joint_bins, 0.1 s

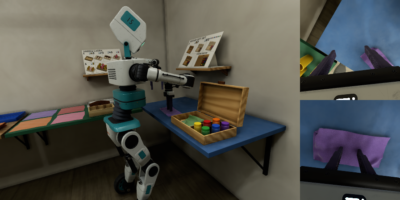R joints 74 19 -89 100 -106 88 -82, 402 -31 821, 0 0 -100, -29 -96 0, 50. L joints 116 46 -112 106 -74 82 -88, 446 219 977, 0 0 -100, 60 -80 0, 100. Torso joints 355. Base. Camera -398 -1081 1234, 49 84 -23, 85 -51 -8

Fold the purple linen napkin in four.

128 128 128 128 127 127 128 99 128 128 128 128 128 128 128 198 128 128 128 128
